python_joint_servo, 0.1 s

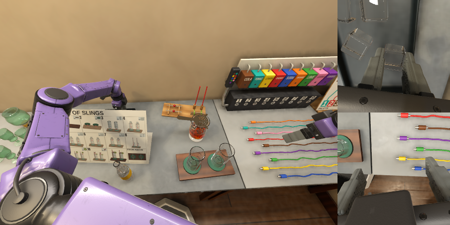R joints 141 72 45 108 -48 -89 21, 504 -337 1118, 21 15 -97, 57 -82 0, 94. L joints 92 53 49 57 96 69 80, 552 510 855, 0 1 -100, 98 21 0, 29. Torso joints 826. Base. Head 20 51. Camera 122 26 1536, 59 21 -78, 34 -94 0
right.servo_j([2.460, 1.248, 0.783, 1.889, -0.836, -1.545, 0.375])
right.gripper.move(0.094)
left.servo_j([1.601, 0.926, 0.860, 0.996, 1.670, 1.202, 1.393])
left.gripper.move(0.029)
torso.move(0.826)
base.move(0.000, 0.000, 0.000)
head.move(0.348, 0.889)

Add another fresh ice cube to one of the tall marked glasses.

left.servo_j([1.608, 0.929, 0.858, 1.001, 1.667, 1.206, 1.394])
left.gripper.move(0.000)
head.move(0.346, 0.889)
